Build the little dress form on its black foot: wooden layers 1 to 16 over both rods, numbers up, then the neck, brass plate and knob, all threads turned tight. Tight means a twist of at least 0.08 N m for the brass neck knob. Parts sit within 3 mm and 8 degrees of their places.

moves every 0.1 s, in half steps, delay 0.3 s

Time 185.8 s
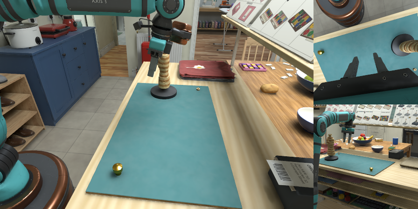C531 R492566405480598502503499600044

R463562369503422488500
R467562370504422489500
R468564372504424490500
R466564373506428491500
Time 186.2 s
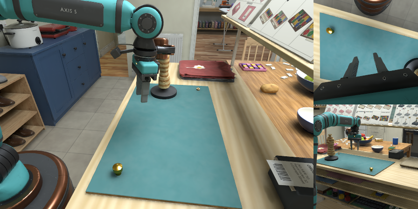C531 R485578380492600497453499588044

R462562377505440494500
R461558385504454495500
R461548409503472497500
R465534437502486499500
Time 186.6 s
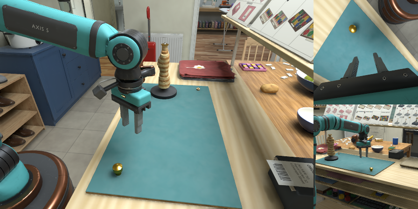C531 R477592353499600499416499554044

R477518469499494498500
hold
R496498500
hold
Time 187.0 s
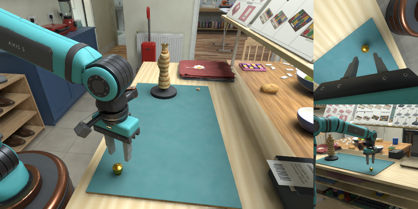C531 R472598342500600501411500546044

hold
hold
R499498503
R500498504
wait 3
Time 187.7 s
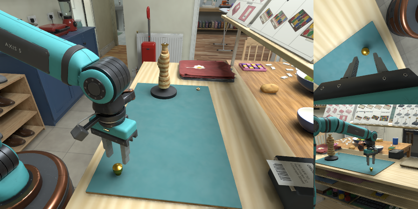C531 R472598342500600500411500546044

R494518496
R491536491
R493544490
R495536494
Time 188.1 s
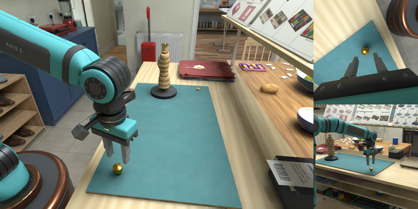C531 R472598342500600500411500546044

R497526499
R498516501
R498506501500500500500
hold
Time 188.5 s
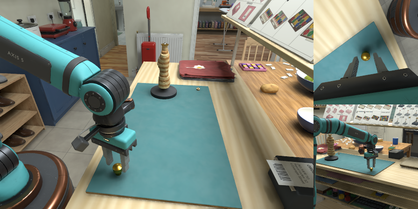C531 R471607341500600500411500546044

hold
R498498501500500500473
hold
hold
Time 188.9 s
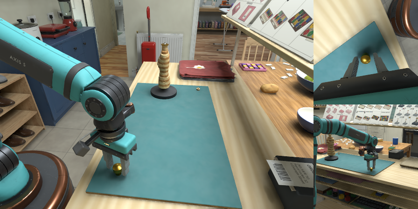C531 R471608341500600500411500546044

hold
hold
hold
R501474511
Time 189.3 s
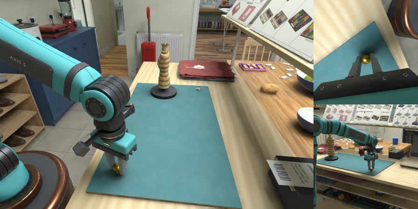C531 R471608341500600500411500546027

R504448525
R508424556500496500500
R513416588500488500500
R521416610500474500500
R526420621500460500500
R529426625502444499500
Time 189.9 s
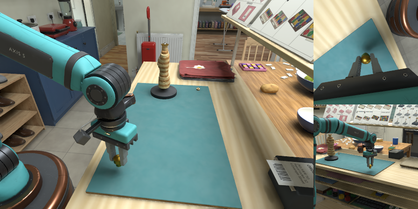C531 R472598347500600500410500544027

R532430627502432499500
R536432627502426499500
R539432626502424502500
R541430626502422502500
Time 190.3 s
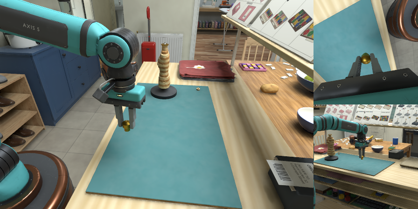C531 R478584370500600499401500517027

R543428624502420500500
R543426624500422500500
R542426620501422498500
R541426621501424498500
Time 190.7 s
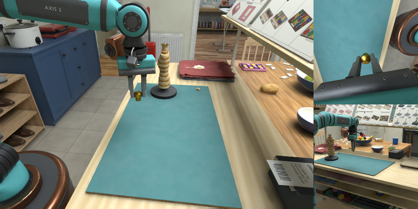C531 R485571394500600500406500467027

R539428622503426500500
R536430624501428501500
R535432625500430500500
R533436629500430500500
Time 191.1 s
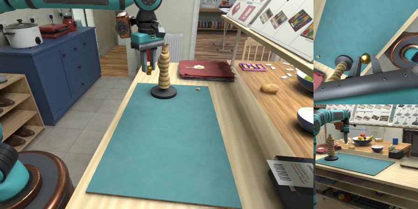C531 R494557417500600500434500425027

R533440630502432499500
R533448626502440499500
R532456618502452500500
R529472596500468500500
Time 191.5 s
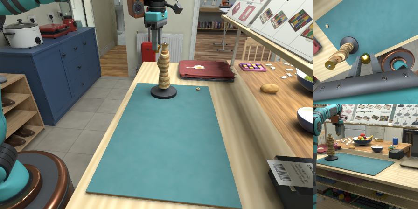C531 R501543445500600500481499402027

R523486568500482500500
R515494535
hold
hold
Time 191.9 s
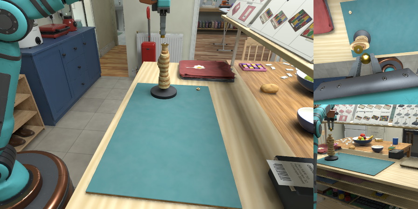C531 R507537463500600499504499400027

hold
hold
hold
hold
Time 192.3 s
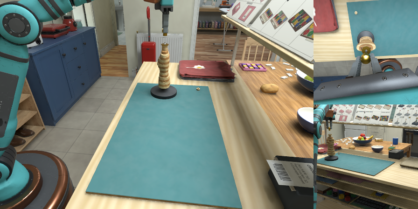C531 R508537466500600500506500400027

R498496494
hold
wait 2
R496512498
R496526498
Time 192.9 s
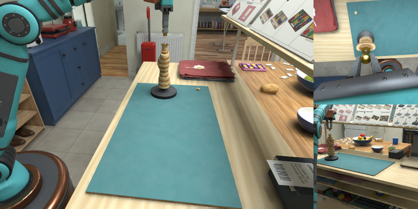C531 R508537465500600500506500400027

R496530498
R498524498
R498520498
R498516498
